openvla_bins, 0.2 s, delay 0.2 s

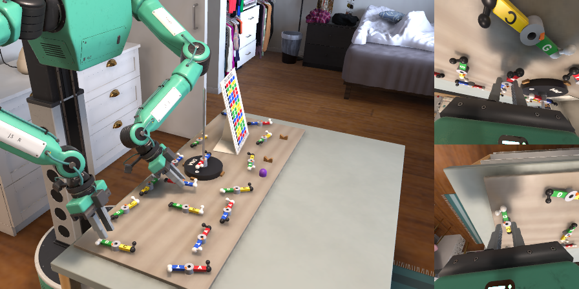R -289 223 1054, 34 87 35, 30 -45 84, 21. L -117 115 1296, 62 68 40, -4 -48 88, 23. Base. Camera 770, 3 -88 -48

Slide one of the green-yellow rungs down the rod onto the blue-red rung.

128 128 128 128 128 128 49 135 94 120 127 149 140 0 128 128 128
